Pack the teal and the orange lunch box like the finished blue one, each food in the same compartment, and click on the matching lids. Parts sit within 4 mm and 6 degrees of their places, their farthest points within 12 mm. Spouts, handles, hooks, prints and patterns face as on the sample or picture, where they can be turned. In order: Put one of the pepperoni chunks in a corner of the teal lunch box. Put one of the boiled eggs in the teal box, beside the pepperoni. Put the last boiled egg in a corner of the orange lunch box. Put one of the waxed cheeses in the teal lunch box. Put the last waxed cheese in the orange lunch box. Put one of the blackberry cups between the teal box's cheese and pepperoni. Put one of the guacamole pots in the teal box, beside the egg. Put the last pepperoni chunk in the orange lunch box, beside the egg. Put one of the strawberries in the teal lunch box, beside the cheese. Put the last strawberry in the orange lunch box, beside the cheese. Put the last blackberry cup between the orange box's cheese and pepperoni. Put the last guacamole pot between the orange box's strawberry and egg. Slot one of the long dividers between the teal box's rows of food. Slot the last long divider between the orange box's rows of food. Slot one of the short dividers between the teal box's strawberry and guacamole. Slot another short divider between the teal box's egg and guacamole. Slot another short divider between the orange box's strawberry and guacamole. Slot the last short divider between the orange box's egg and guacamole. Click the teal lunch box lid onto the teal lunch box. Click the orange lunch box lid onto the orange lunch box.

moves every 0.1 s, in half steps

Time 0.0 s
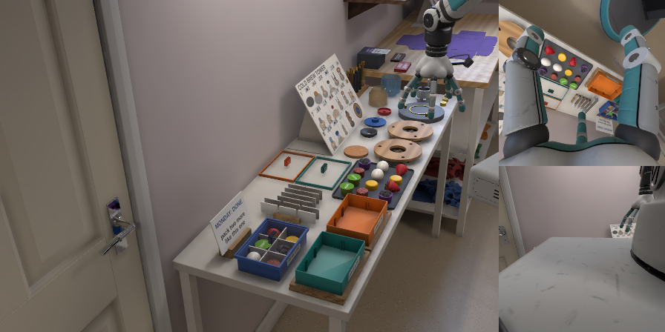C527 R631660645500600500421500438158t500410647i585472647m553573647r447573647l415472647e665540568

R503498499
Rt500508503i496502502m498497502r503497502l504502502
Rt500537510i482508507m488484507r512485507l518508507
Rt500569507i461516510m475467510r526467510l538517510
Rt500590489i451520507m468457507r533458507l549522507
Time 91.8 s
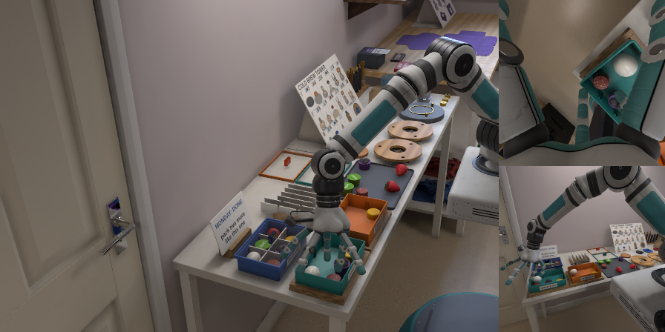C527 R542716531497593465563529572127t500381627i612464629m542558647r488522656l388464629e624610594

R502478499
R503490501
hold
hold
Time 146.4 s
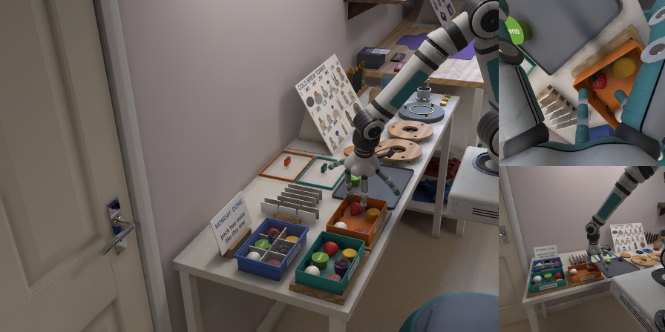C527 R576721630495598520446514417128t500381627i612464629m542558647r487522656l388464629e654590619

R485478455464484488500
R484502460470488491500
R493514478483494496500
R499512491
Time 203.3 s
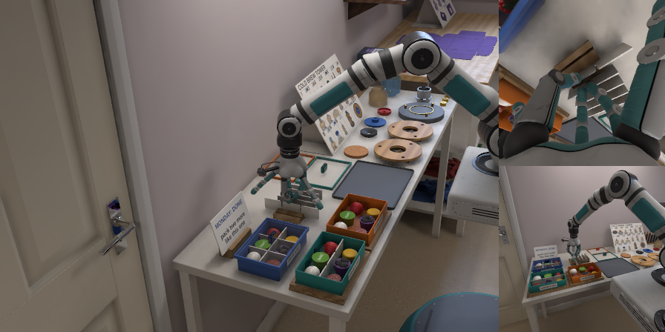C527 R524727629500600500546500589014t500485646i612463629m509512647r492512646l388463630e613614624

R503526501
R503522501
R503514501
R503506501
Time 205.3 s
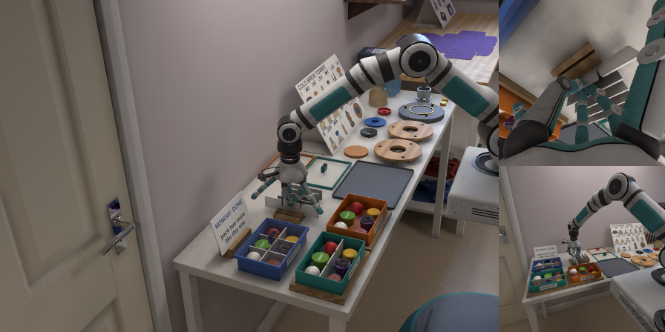C527 R524730629500600500546500589002t500497645i612463629m507510646r494510646l388463630e612616624

R503438501
R508420497502494499500
R530430488503470501500
R555452474504446502500
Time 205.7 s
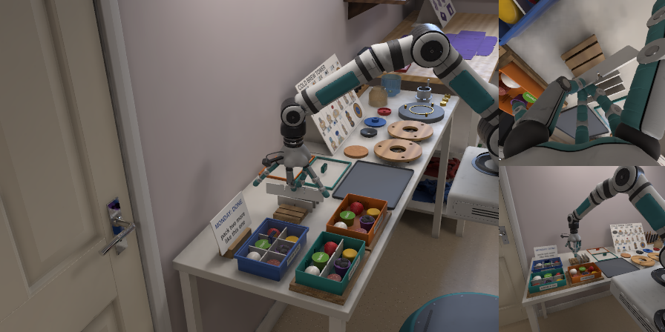C527 R528716627499600501532499595002t500497645i612463629m507510646r494510646l388463630e619609623

R569476468504436502500
R571492467504434500500
R569498468504432500500
R568498469506432501500
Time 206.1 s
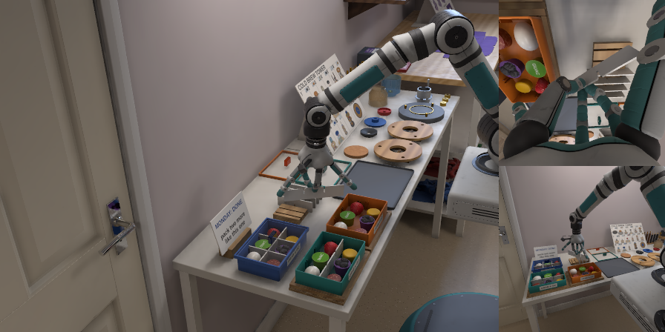C527 R543714620496600504480496598002t500497645i612463629m507510646r494510646l388463630e632600620

R567498471507434500500
R566498470506434498500
R569498468506434498500
R571498467506434498500
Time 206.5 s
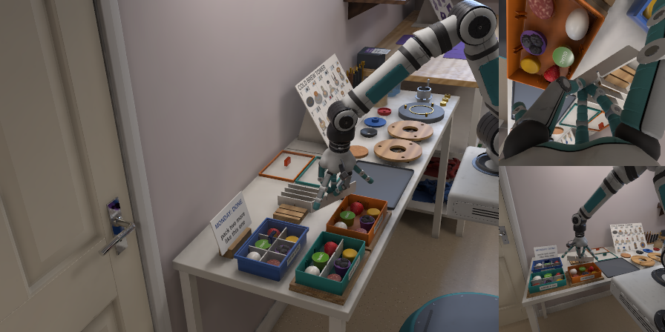C527 R558714613494600507435491575002t500497645i612463629m507510646r494510646l388463630e644594617

R571498467508436497500
R571502469507444496500
R556504476503464498500
R534506486502482499500
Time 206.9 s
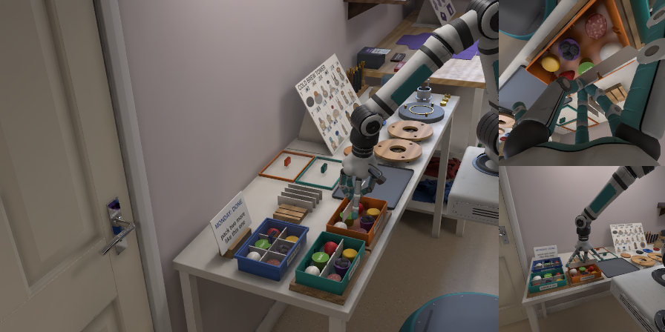C527 R571715607492599509413489547002t500497645i612463629m507510646r494510646l388463630e654590616

R516506495
R506504498
hold
hold
hold
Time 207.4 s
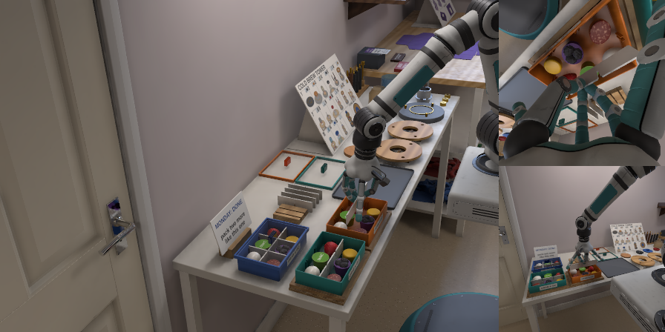C527 R572716606493599509412489546002t500497645i612463629m507510646r494510646l388463630e655590616

R503506498497502495500
R504512495494502490500
R502512496
R503512501
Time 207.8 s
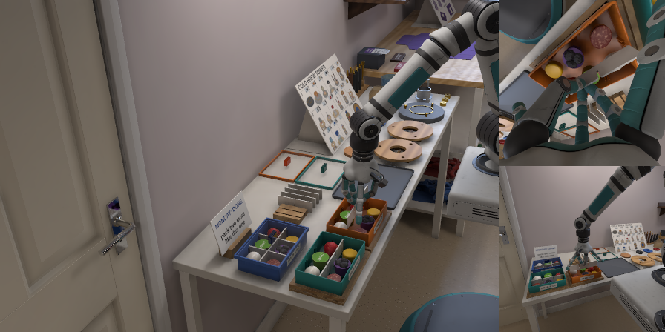C527 R573718605498600506412495547002t500497645i612463629m507510646r494510646l388463630e652591615

R502506499
R501502497
R502502499497500502500
R504504502495500503500
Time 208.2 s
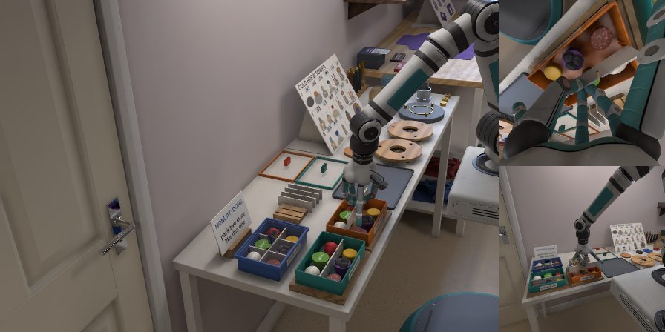C527 R573720605497600505412495547002t500497645i612463629m506510646r494510646l388463630e651591615

R504506502495500503500
R502508503
R502506503
hold
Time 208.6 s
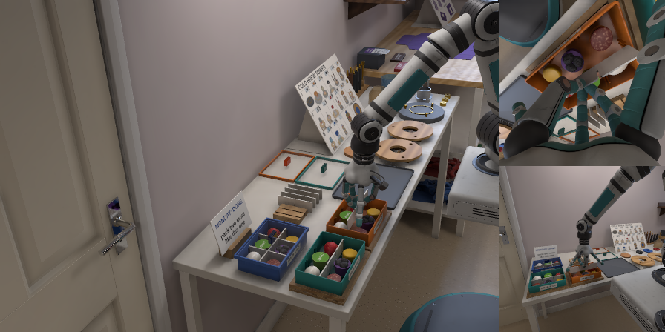C527 R573721605496600503412495547002t500497645i612463629m506510646r494510646l388463630e651591616

hold
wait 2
R503504501
R500508500499500503500
R500510500
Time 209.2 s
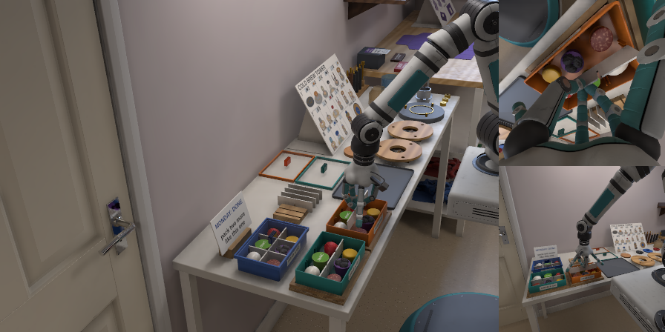C527 R573722605495600503412494547002t500497645i612463629m506510646r494510646l388463630e651591616

R503510501501500502500
R503512501
R503512501
R501512502
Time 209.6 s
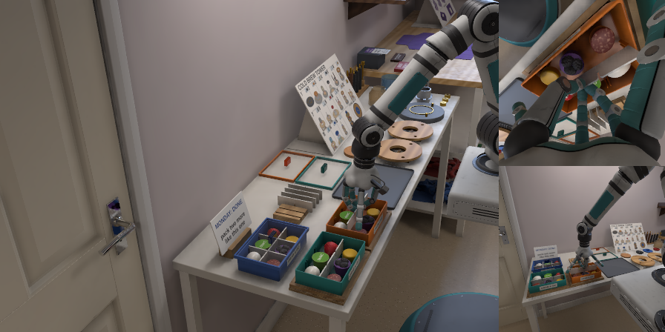C527 R573724605494600503412493547002t500497645i612463629m506510646r494510646l388463630e649592615

R502510499
R502506499
hold
hold
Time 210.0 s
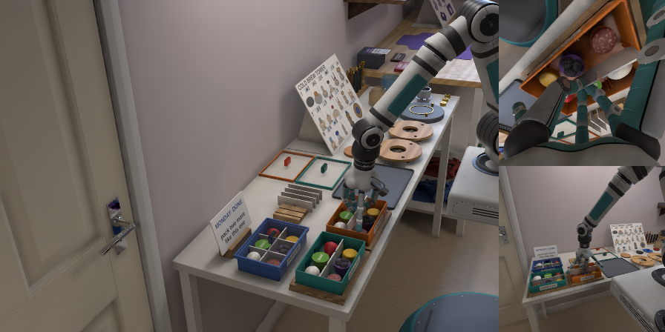C527 R573726605494600503412493547002t500497645i612463629m506510646r494510646l388463630e648592615

Rt500510494m495492495r505492495
R500498500t500503498m499498498r502497498l499500500
R500490500497500495500t500499500m500501500r500501500
R500480500492500488500
R499470503490500485500m500500499r500500499l501500501
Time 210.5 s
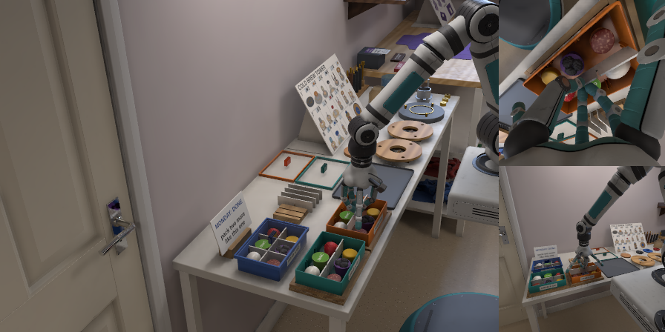C527 R573723605500600500412500547005t500495645i612463629m507512646r493512646l388464630e648592616

R501468502492500484500t500499499m500500499r499500499l500499500
R509480499492500484500t500493500m502503500r498503500l500500501
R514492496491498487500t500491502m502502501r498502501l499500499
R510502496r499501501
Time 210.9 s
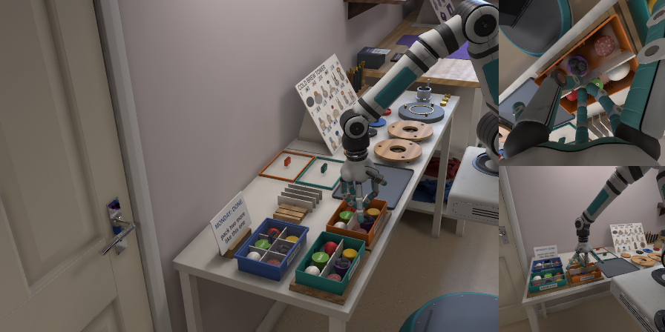C527 R574720604511599494412512546013t500488646i612463629m509513646r491513646l389464631e646593617

R504510500499500498500t500496501m500499500r500499500l499500499
R503516501m500499500l497499497
R503520501r500499500
R503520501t500499500
